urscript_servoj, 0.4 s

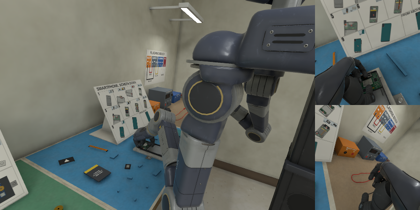R joints 86 34 -82 120 4 -74 41, 482 -360 120, 32 -12 -94, 82 -46 33, 22, tips 17 21 106, 17 72 108, 6 44 75, -10 40 66, -21 39 60. L joints 9 8 -43 108 -15 -77 60, 453 24 14, 11 -32 -94, -94 -33 0, 11, tips 17 -28 107, 18 -64 108, 7 -44 68, -10 -42 60, -21 -40 54. Torso joints 567. Base. Camera -62 542 434, 64 -72 -28, -73 -68 8
servoj([1.4992, 0.6018, -1.4255, 2.0947, 0.0708, -1.2896, 0.7158]) # right
rq_move(197) # right
set_thumb([0.017, 0.021, 0.106]) # right
set_index([0.017, 0.072, 0.108]) # right
set_middle([0.006, 0.044, 0.075]) # right
set_ring([-0.010, 0.040, 0.066]) # right
set_little([-0.021, 0.039, 0.060]) # right
servoj([0.1512, 0.1312, -0.7531, 1.8795, -0.2644, -1.3449, 1.0549]) # left
rq_move(227) # left
set_thumb([0.017, -0.028, 0.107]) # left
set_index([0.018, -0.064, 0.108]) # left
set_middle([0.007, -0.044, 0.068]) # left
set_ring([-0.010, -0.042, 0.060]) # left
set_little([-0.021, -0.040, 0.054]) # left
set_torso([0.567])
set_base([0.000, 0.000, 0.0000])

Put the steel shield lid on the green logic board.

servoj([0.1467, 0.1399, -0.7534, 1.8859, -0.2612, -1.3594, 1.0576]) # left
rq_move(226) # left
set_thumb([0.017, -0.029, 0.106]) # left
set_index([0.018, -0.065, 0.107]) # left
set_middle([0.007, -0.044, 0.072]) # left
set_ring([-0.010, -0.042, 0.063]) # left
set_little([-0.021, -0.040, 0.058]) # left
set_base([0.000, 0.000, 0.0001])
